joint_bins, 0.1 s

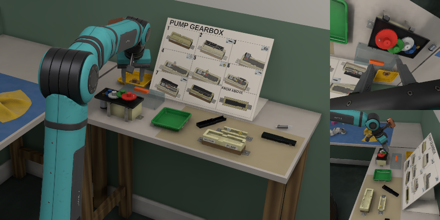R joints -21 10 94 9 55 -25, 775 301 135, 28 25 -93, -67 74 0, 49. Camera -618 -743 986, 73 47 -49, 56 -83 3

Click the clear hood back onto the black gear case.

126 131 125 121 127 148 132
